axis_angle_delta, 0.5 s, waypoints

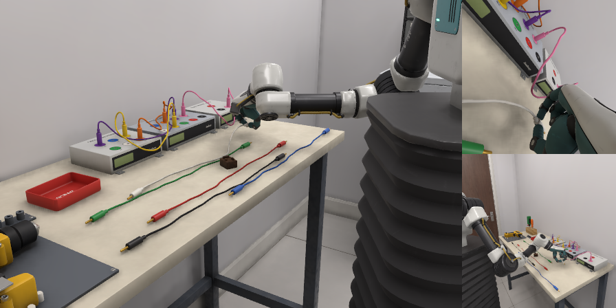R 369 -553 30, -19 -43 -88, 69 -69 19, 1, tips 17 35 106, 20 57 108, 7 45 62, -10 43 56, -22 42 51. Base. Camera 357 710 390, 5 -94 -33, -100 -5 -1

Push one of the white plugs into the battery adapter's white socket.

position: 5.4 3.1 3.0; rotation: 0.13 -0.78 -0.61 23.0; gripper: 0.0; thumb: 0.3 0.9 -0.4; index: 0.1 -0.9 -0.5; middle: 0.0 0.0 0.0; ring: 0.0 0.0 0.0; little: 0.0 0.0 0.1
base: 0.0 0.0 0.0
